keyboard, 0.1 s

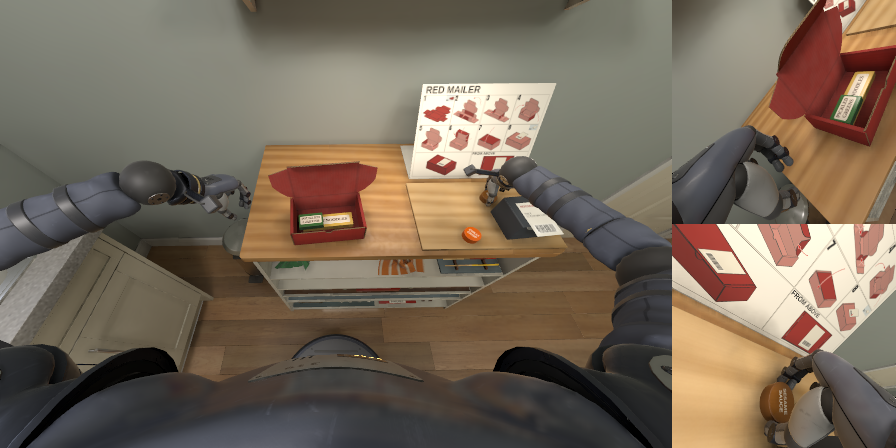R 522 587 494, 22 97 -9, 41 -1 91, 48, tips 15 14 124, 23 77 126, 7 76 126, -10 40 66, -22 39 59. L -256 473 350, 0 100 0, -41 0 -91, 26, tips 15 -26 125, 24 -67 125, 6 -68 125, -10 -40 66, -22 -39 60. Base. Head 0 57. Camera 1495, 0 84 54, 100 0 0

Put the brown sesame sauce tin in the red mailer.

R> x16 thumb 0 2 0
